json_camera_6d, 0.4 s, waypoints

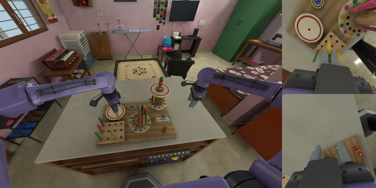R 332 55 625, 0 71 70, -20 69 -70, 48. L -154 91 557, 0 71 70, 61 56 -57, 11. Base. Camera 661, 0 -71 -70
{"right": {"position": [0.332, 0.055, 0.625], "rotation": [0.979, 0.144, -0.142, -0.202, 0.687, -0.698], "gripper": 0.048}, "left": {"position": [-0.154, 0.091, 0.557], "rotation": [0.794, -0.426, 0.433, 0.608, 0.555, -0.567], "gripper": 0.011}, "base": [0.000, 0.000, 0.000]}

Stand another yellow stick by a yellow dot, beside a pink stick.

{"right": {"position": [0.333, 0.055, 0.626], "rotation": [0.979, 0.145, -0.141, -0.202, 0.686, -0.699], "gripper": 0.048}, "left": {"position": [-0.061, 0.061, 0.550], "rotation": [0.794, -0.425, 0.434, 0.607, 0.558, -0.565], "gripper": 0.000}, "base": [0.000, 0.000, -0.002]}
